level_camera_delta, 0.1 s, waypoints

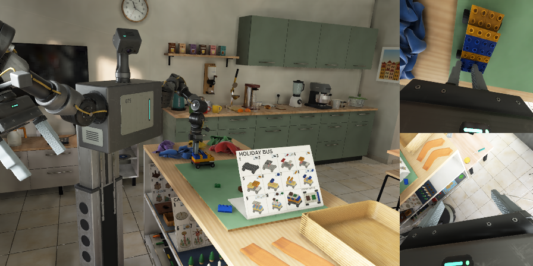R -293 212 547, 56 83 0, -8 6 -100, 110. L 0 596 1790, 0 100 0, 36 0 -93, 24. Base. Camera 702, 1 26 97, 100 -5 0

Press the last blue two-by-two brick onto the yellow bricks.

R500501499 L500502500500501500476 B500500500
